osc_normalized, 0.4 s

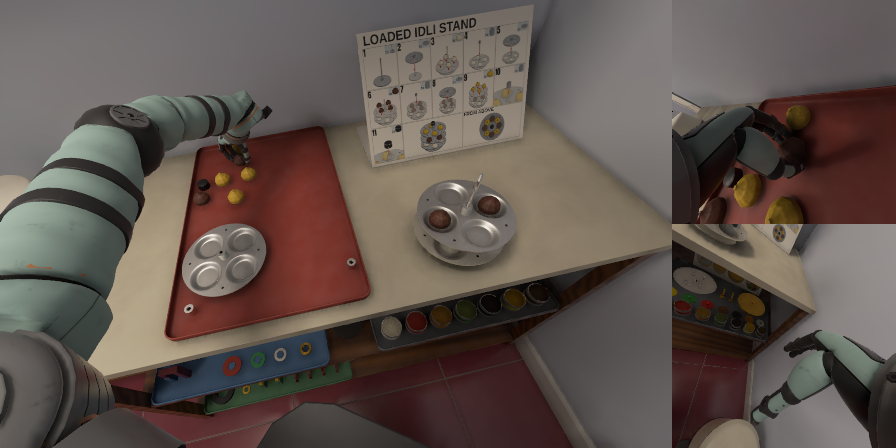R 303 -408 72, -7 7 -100, 100 -2 -7, 81, tips 13 -10 103, 18 89 104, 3 90 105. L 643 542 19, 9 0 -100, -7 -100 -1, 30, tips 13 -18 104, 20 -60 105, 5 -61 105. Base. Head 22 41. Camera 179 31 506, 54 28 -79, 36 -93 -8

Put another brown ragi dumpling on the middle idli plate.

[0.000, 0.000, 0.000, 0.000, 0.000, 0.000, -1.00, 0.000, 0.000, 0.000, 0.000, 0.000, 0.000, 0.000, 0.000, 0.000, -0.001, -0.112, 0.253, 0.003, -0.005, -0.070, 0.64, 0.000, 0.000, 0.000, 0.000, 0.000, 0.000, 0.000, 0.000, 0.000, 0.000, 0.000, 0.000, 0.000, 0.000]
